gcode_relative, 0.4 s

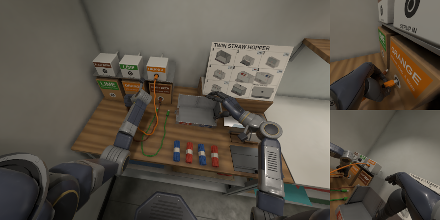R 544 -164 205, 48 57 -67, 53 42 74, 96, tips 15 -12 123, 21 106 124, 4 106 125, -13 107 122, -28 104 102. L 661 294 64, 55 0 -84, 0 -100 0, 4, tips 15 -33 124, 16 -60 125, 7 -45 63, -10 -43 56, -22 -42 51. Base. Camera 110 10 675, 63 9 -77, 14 -99 0

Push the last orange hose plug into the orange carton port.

T2 G91 G1 X5.0 Y0.2 Z0.1 A0.0 B0.0 C0.0 S0.0
T2 M100 (thumb) 1.8 -1.2 -0.5
T2 M100 (index) 0.5 1.4 -0.6
